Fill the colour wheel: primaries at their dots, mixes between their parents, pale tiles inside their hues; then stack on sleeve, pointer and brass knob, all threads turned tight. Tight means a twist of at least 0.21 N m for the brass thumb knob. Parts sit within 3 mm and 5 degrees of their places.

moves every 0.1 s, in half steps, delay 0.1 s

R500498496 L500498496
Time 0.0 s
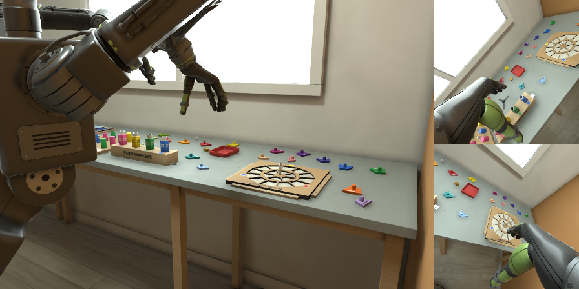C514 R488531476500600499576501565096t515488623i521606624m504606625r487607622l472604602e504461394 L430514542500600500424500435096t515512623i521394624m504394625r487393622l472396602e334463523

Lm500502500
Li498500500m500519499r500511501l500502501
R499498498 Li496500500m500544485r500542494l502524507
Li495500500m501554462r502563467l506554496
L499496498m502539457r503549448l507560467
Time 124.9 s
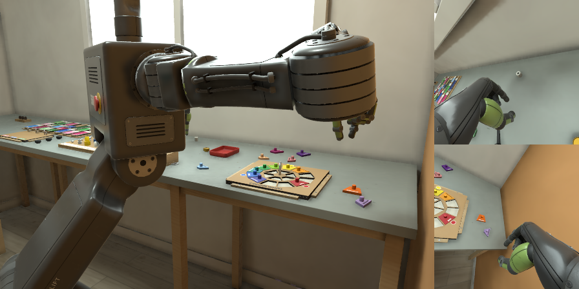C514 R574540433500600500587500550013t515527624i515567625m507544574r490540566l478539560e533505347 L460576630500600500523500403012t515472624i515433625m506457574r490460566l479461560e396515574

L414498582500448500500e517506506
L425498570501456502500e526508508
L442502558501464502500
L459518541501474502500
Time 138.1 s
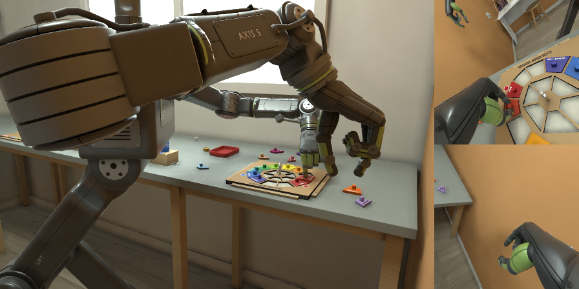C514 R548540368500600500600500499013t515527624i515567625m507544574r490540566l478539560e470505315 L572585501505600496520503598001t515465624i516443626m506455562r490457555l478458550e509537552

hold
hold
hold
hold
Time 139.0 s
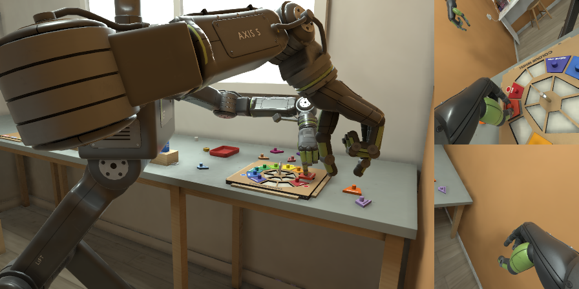C514 R548540368500600500600500499013t515527624i515567625m507544574r490540566l478539560e470505315 L572584501508599494521504598001t515465624i516443626m506455562r490457555l478458550e508537554

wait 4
L498504501497500499500
L498508501496498500500
L498510501496498500500
L498508501
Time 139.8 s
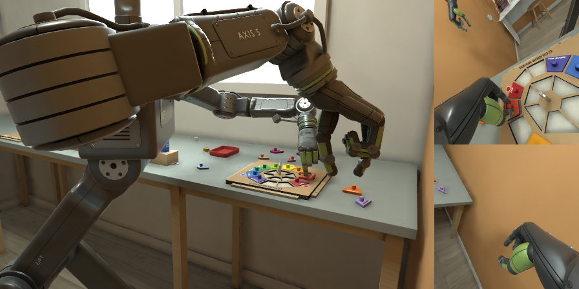C514 R548540368500600500600500499013t515527624i515567625m507544574r490540566l478539560e470505315 L572585501508599492520506598001t515465624i516443626m506455562r490457555l478458550e507537554

L495504503
L492500502501500502500
L496502500504500507500
L502504499507500512500
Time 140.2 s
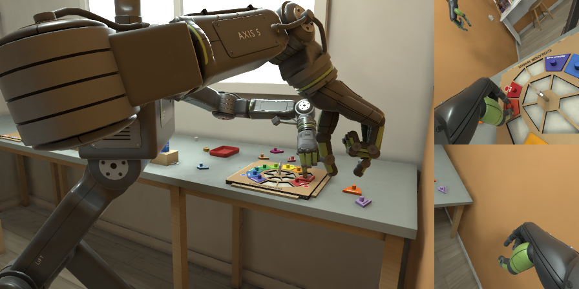C514 R548540368500600500600500499013t515527624i515567625m507544574r490540566l478539560e470505315 L571587501508599492520507598001t515465624i516443626m506455562r490457555l478458550e507538554

L503504498506500510500
L502502499504500507500
L500500500
hold
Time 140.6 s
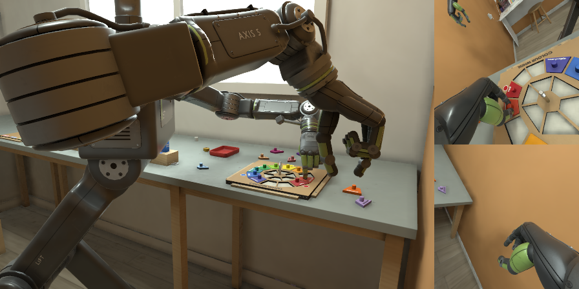C514 R548540368500600500600500499013t515527624i515567625m507544574r490540566l478539560e470505315 L572588500501600496519504598001t515465624i516443626m506455562r490457555l478458550e510538551

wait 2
L498500501
hold
Lt501496499i501504499
L498500501500498500500t500499500i500500501
Lt500502500i500498500
Lt500504500i499496499
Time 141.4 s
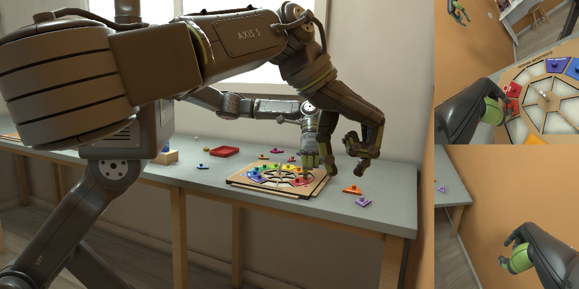C514 R548540368500600500600500499013t515527624i515567625m507544574r490540566l478539560e470505315 L572588501500600496519504598002t515465624i516442626m506455562r490457555l478458550e510538551

L497488502t500505500i499496499
L498466504e502480508
L501454513500492500500t500502500i500497500m500501503r500502502l500501502
L504460530500478500500m500500504r500501504l500501503
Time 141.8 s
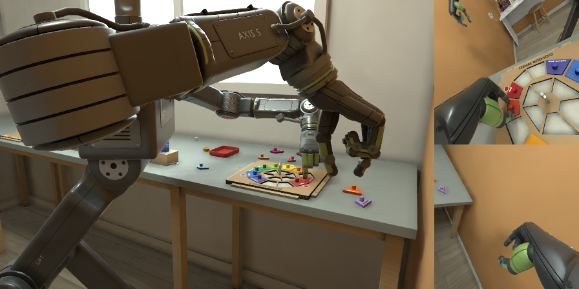C514 R548540368500600500600500499013t515527624i515567625m507544574r490540566l478539560e470505315 L572585501500600496518504598009t515470624i515438626m506455562r490457555l478458550e510536552

L508476553500460500500t500502500i500496500m500501508r500502507l501502506
L516490577500442500500t500503500m500500505l501501503
L519498594500430500500r500500504
L521498597500426500500m500500502r500500502l500500502
